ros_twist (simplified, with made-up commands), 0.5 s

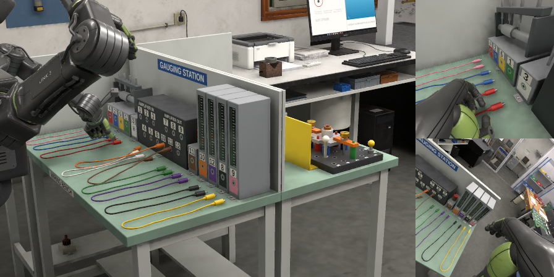R 301 -166 440, 0 0 -100, 100 0 0, 96, tips 15 -12 123, 21 106 124, 4 106 125, -13 107 122, -28 104 102. L 542 425 32, 49 0 -87, -1 -100 -1, 7, tips 17 -31 106, 18 -63 108, 7 -44 74, -10 -41 66, -22 -39 59. Base. Camera -267 -1538 710, 50 81 -31, 85 -53 -3

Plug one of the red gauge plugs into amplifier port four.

right_twist: {linear: {x: 0.001, y: -0.001, z: 0.000}, angular: {x: 0.00, y: 0.00, z: 0.00}}
right_gripper: {position: 0.096}
right_thumb: {thumb_x: 0.000, thumb_y: 0.000, thumb_z: 0.000}
right_index: {index_x: 0.000, index_y: 0.000, index_z: 0.000}
right_middle: {middle_x: 0.000, middle_y: 0.000, middle_z: 0.000}
right_ring: {ring_x: 0.000, ring_y: 0.000, ring_z: 0.000}
right_little: {little_x: 0.000, little_y: 0.000, little_z: 0.000}
left_twist: {linear: {x: -0.006, y: 0.021, z: -0.003}, angular: {x: 0.00, y: 0.00, z: 0.00}}
left_gripper: {position: 0.007}
left_thumb: {thumb_x: 0.000, thumb_y: 0.000, thumb_z: 0.000}
left_index: {index_x: 0.000, index_y: 0.000, index_z: 0.000}
left_middle: {middle_x: 0.000, middle_y: 0.000, middle_z: 0.000}
left_ring: {ring_x: 0.000, ring_y: 0.000, ring_z: 0.000}
left_little: {little_x: 0.000, little_y: 0.000, little_z: 0.000}
cmd_vel: {linear: {x: 0.000, y: 0.000}, angular: {z: 0.000}}
